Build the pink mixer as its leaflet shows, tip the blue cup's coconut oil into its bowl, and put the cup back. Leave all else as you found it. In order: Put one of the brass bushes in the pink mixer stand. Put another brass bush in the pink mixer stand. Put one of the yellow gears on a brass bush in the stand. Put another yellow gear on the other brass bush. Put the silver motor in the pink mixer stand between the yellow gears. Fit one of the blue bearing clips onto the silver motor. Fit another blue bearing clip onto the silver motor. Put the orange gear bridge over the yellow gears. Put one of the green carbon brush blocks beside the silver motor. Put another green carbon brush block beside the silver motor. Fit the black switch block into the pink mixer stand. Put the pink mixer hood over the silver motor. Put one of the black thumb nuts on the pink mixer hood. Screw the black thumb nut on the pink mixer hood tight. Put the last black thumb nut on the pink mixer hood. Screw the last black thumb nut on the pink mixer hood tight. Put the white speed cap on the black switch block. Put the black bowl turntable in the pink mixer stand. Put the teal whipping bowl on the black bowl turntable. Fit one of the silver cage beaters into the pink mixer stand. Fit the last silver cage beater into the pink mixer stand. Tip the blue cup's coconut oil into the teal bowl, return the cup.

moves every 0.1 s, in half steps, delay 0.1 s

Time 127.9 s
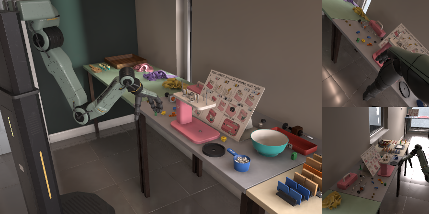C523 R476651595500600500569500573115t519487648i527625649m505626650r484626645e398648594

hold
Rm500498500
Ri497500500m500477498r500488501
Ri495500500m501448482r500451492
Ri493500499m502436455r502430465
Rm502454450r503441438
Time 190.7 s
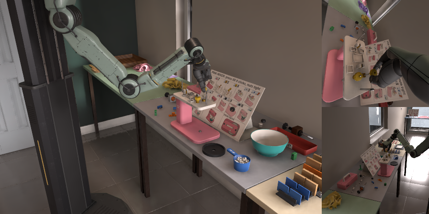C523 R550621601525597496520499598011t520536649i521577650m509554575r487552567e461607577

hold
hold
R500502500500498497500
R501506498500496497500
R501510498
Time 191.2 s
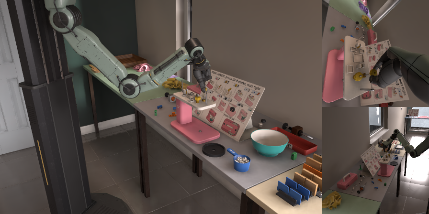C523 R550621601526597496519499598011t520536649i521577650m509554575r487552567e461608577

R501510498498498499500
R500510500
R500508500
R500506500
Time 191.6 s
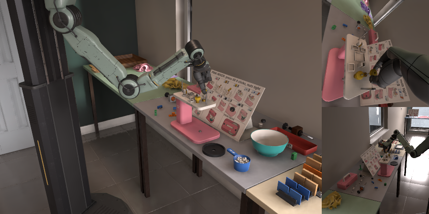C523 R551624600526596495517500598011t520536649i521577650m509554575r487552567e460608577

R498504499
R498506499
R500510500
R500512500
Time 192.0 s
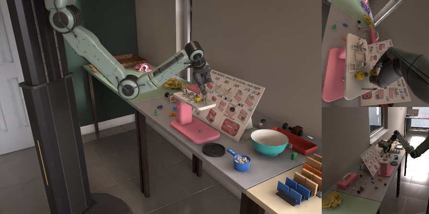C523 R550625600526596495517500598011t520536649i521577650m509554575r487552567e459609577

R500510500
R500510500
R500510500
R500510500
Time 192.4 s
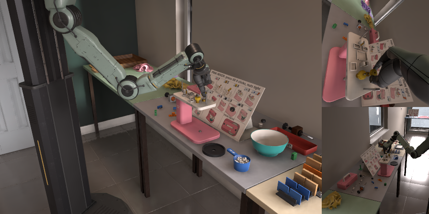C523 R550628600526596495517500598011t520536649i521577650m509554575r487552567e458610577

R500510500
R500512500
R500512500
R500508500
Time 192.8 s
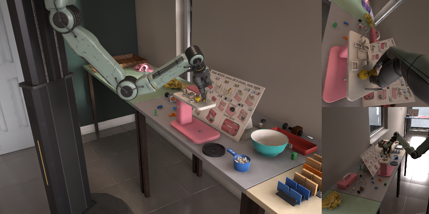C523 R551630601526596495517500598011t520536649i521577650m509554575r487552567e458610577

R500506500
R500504500
R500504500
hold
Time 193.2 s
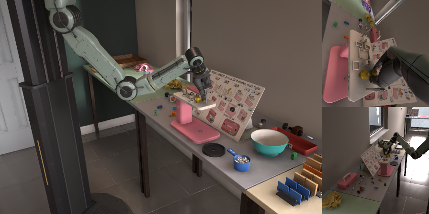C523 R551631601526596495517500598011t520536648i521577650m509554575r487552567e457610577

hold
Rt502513496i502489497
Rt501505499i501495499
Rt500499500i500501500
hold
Rt500499500
R500502500i500501500
Rt500498500i499502500
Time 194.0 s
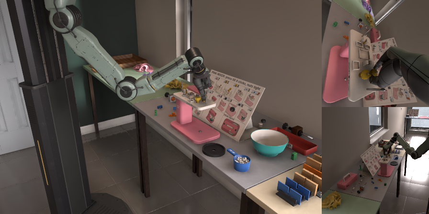C523 R551632601526596495517500598014t519534649i521579650m509554575r487552567e457611577

Rt500495500i499504500
Rt500496500
Rt501497500m500499506r500498505
R500500497t500498500m500499507r500497508
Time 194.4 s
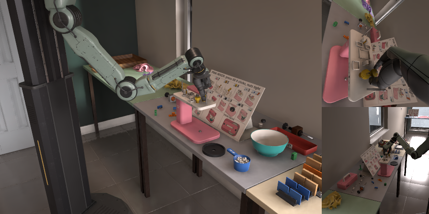C523 R551632601526596495517500598020t519530649i520583650m509554576r487552567e457611577

Rt500499500m499500507r500497508
Rm499500504r500499506
Rr500500504
Rm500500503r500500503
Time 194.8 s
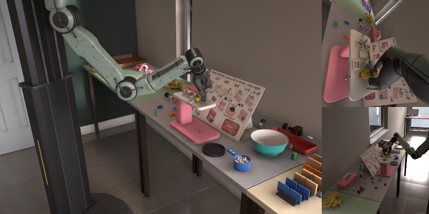C523 R551632600526596495517500598021t519529649i520583650m508553584r487549577e457611577

hold
Rm500500503
R500498503m500500503
hold
R499500504m500500503
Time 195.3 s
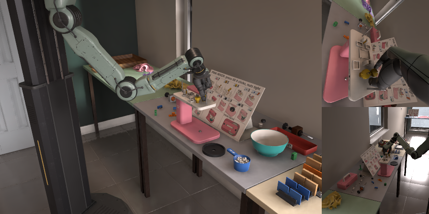C523 R551631601526596495517500598020t519529649i520583650m508552587r487549579e457610577

Rm500500502
hold
hold
R501480498
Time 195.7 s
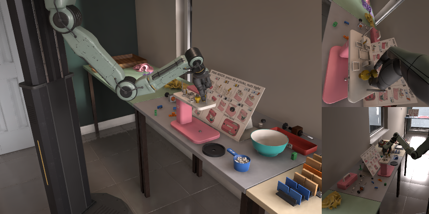C523 R550632601526596495517500598020t519529649i520583650m508552589r487549579e457611577

R500460500500502500500t500498500i500502500
R496458512500504503500t500494500i500506500
R490466528501506506500t500491500i500509500
R489476550501510508500t500490500i499510500
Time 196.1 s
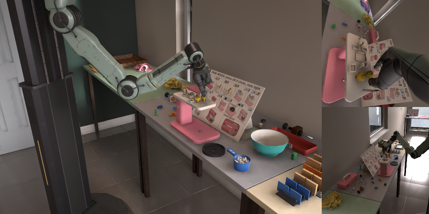C523 R550624603525597495520500598026t519525649i520587650m508552590r487549579e460609579

R484488572501514511500
R479500593504520514500i500503500
R477510607506524515500
R473520614506526515500
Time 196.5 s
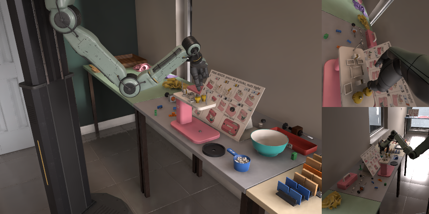C523 R545623620515599495532500595038t519517649i519595650m508552590r487549579e458610588

R473526617507526513500
R475532615507524513500
R474536613508524512500
R473538614510524510500
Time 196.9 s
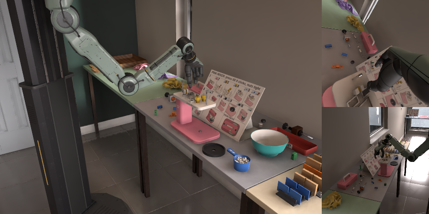C523 R539629646503600497550501587038t519517649i520595650m508552590r487549579e453612599

R472542613510524510500
R468544610510524510500
R467544609511526509500
R467546609512526507500
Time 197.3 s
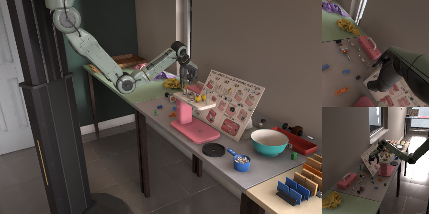C523 R532638672494600504566501575038t519517649i520595650m508552590r487549579e447613609

R465546608511526506500
R465546608509528507500
R465546608511528506500
R465548605512526504500
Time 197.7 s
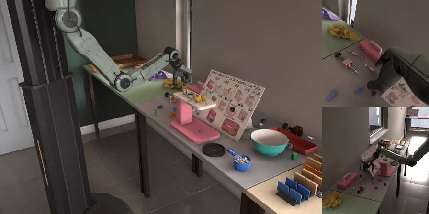C523 R524648696489599513580501560038t519517649i520595650m508552590r487549579e442612618

R464550599512524504500
R471552582509520502500
R476550563507516501500
R483542540
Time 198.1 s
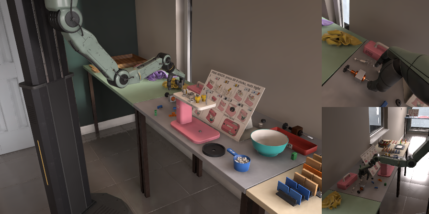C523 R517660717488597521589501546038t519517649i520595650m508552590r487549579e439610626

R491534521503504500500
R498520506
R500506500
hold
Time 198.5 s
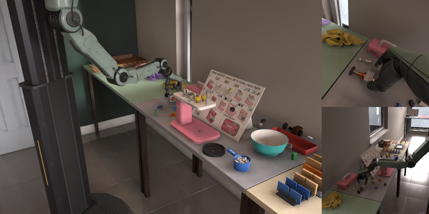C523 R515666722488597523590500543038t519517649i520595650m508552590r487549579e438609628

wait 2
R501500498
hold
R502500497
hold
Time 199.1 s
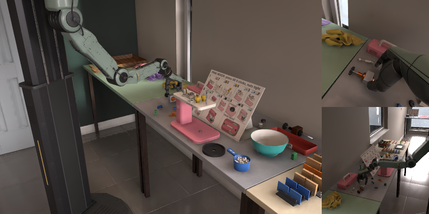C523 R515666721489597523590500543038t519517649i520595650m508552590r487549579e438610627

hold
hold
R492512507
R486524514
R488530511
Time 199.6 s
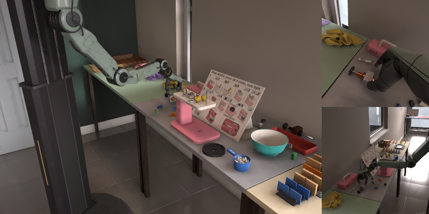C523 R514668722488597523590500543038t519517649i520595650m508552590r487549579e438609628

R496532505
R499530502
R500524500
R498512499
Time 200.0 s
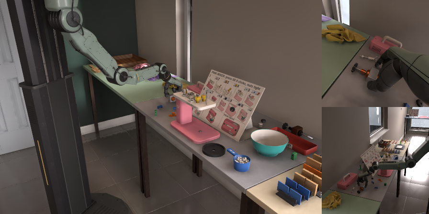C523 R513674723488597523590500543038t519517649i520595650m508552590r487549579e438609629

hold
hold
Rt500503500i500498500
R500500500t500506500i500495500
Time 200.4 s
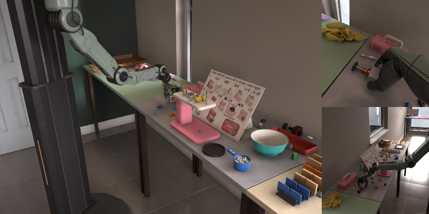C523 R513675723489597523590500543038t519517649i520595650m508552590r487549579e438609629

hold
Rt500504500i500495500
Rt500504500i500495500
Ri500495500
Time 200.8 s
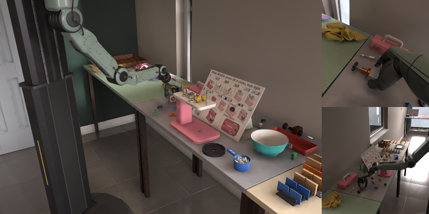C523 R513675723489597523590500543028t519523649i520589650m508552590r487549579e438609629

Rt500504500i500495500
Rt501504500i499500500
Rt501504500i500501500
Ri500495499
Rt501512497i502484497m500500497r500500498
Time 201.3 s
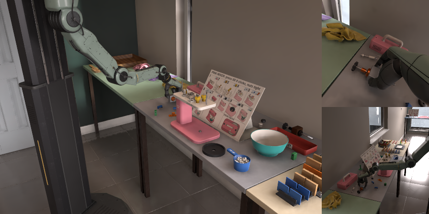C523 R513675723489597523590500543024t519527649i519587650m508552590r487549579e438609629

Rt502521495i504475494m500499496r500500496
Rt502524493i504474493
Rt502525493i504474493m500500496r500500497
Rm500500496r500500497
Rm500500496r500500497
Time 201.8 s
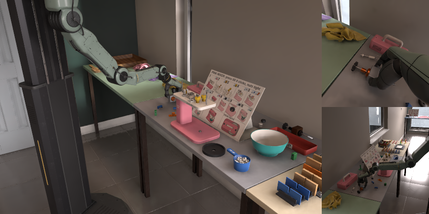C523 R513676723489597523590500543021t520528648i520585650m508552584r487549574e438609629

Rm500500496r500501497
R500496500m500500496r500501497
R500486500
R500470500m500501497r500501497
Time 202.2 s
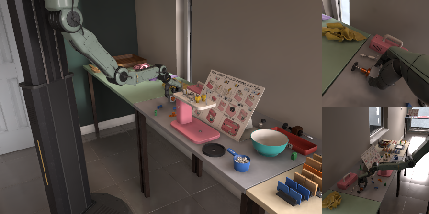C523 R513675723489597523590500543021t519528648i520585650m508552579r487550571e438609629

R500454500
R503442492
R510440477m500501499r500501499
R518444461
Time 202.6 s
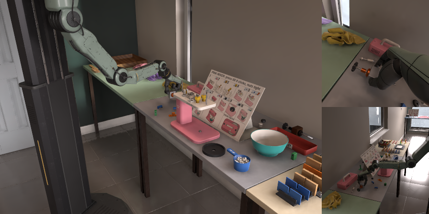C523 R514665722489597524590500543022t519528648i520585650m508553577r487551568e437610627

R523448442500500503500
R527446427499498504500
R528450420
R526452419500498503500
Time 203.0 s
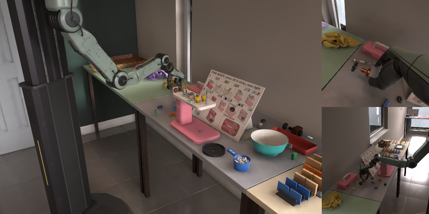C523 R519654709488596523590501544022t519528648i520585650m508554576r487551568e439613619

R525454417
R524454415
R524452415
R524454415499498502500
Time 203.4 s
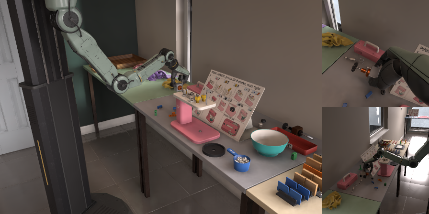C523 R525642688487596524590501544022t519528648i520585650m508554576r487551568e440616611

R524454415
R526454413
R527456412
R527458412
